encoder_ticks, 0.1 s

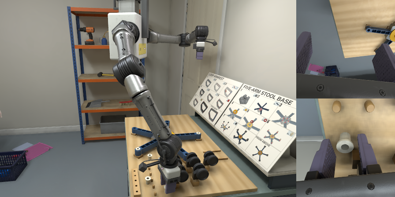R joints 40 63 -97 51 110 -36 -50, 344 -649 870, 0 0 -100, -50 87 0, 36. L joints 84 36 -77 112 89 -100 75, 470 130 1311, 0 0 -100, 0 -100 0, 94. Torso joints 598. Base. Camera 383 -1243 1406, -19 94 -29, 98 20 1
2502,2761,945,2631,3294,1641,1480,36,2999,2462,1170,3327,3056,907,2905,94,598,0,0,2048

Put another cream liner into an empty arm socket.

2502,2760,945,2629,3294,1641,1480,1,2999,2462,1170,3327,3056,907,2905,94,598,0,0,2048
